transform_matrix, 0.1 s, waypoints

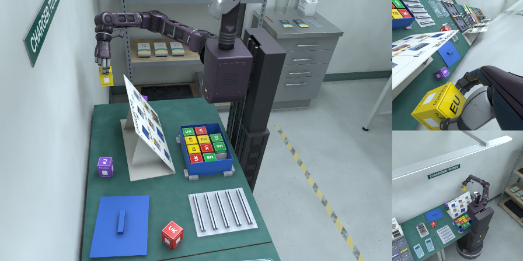R 528 -164 325, 18 4 -98, -4 100 3, 46, tips 13 10 105, 20 68 105, 6 68 105, -9 36 47, -18 35 43. Base. Camera 423 1055 998, -19 -74 -65, -98 21 6
matrix: -0.982 -0.042 0.183 0.528 -0.036 0.999 0.035 -0.164 -0.184 0.028 -0.983 0.325; gripper: 0.046; thumb: 0.013 0.010 0.105; index: 0.020 0.068 0.105; middle: 0.006 0.068 0.105; ring: -0.009 0.036 0.047; little: -0.018 0.035 0.043
base: 0.000 0.000 0.000

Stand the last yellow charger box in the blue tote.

matrix: -0.983 0.023 0.180 0.514 0.028 0.999 0.028 -0.174 -0.179 0.033 -0.983 0.344; gripper: 0.031; thumb: 0.014 0.034 0.101; index: 0.019 0.056 0.103; middle: 0.005 0.055 0.102; ring: -0.008 0.035 0.048; little: -0.018 0.034 0.044
base: 0.001 0.000 0.000
